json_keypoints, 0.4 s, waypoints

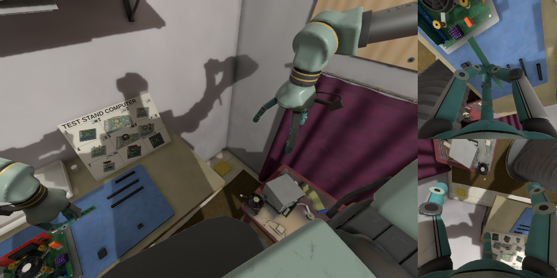R 340 -396 1145, 0 0 -100, 0 100 0, 142, tips 0 -82 147, 71 41 147, -71 41 147. L 451 275 932, 0 0 -100, 96 27 0, 0, tips 0 8 146, 5 -4 146, -5 -4 146. Base. Camera 99 -36 1477, 63 -30 -71, -43 -90 0
{"right": {"points": [340.2, -395.9, 1265.1, 340.1, -476.6, 1144.9, 340.0, -314.5, 1145.4], "thumb": [0.0, -81.8, 146.7], "index": [70.7, 40.8, 146.7], "middle": [-70.7, 40.8, 146.7]}, "left": {"points": [450.4, 275.1, 1052.2, 460.6, 277.8, 932.3, 441.3, 272.3, 932.2], "thumb": [0.0, 7.5, 146.0], "index": [5.2, -4.3, 146.5], "middle": [-5.0, -4.2, 145.7]}, "base": [0.0, 0.0, 0.000]}

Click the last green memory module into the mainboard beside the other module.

{"right": {"points": [340.0, -395.7, 1265.3, 340.0, -476.6, 1145.2, 339.9, -314.5, 1145.4]}, "left": {"points": [372.0, 354.6, 1051.8, 397.3, 361.3, 931.9, 347.0, 347.5, 931.8], "thumb": [0.0, -17.5, 128.9], "index": [-24.8, 13.9, 118.2], "middle": [23.3, 13.8, 119.2]}, "base": [-0.2, 0.3, 0.000]}
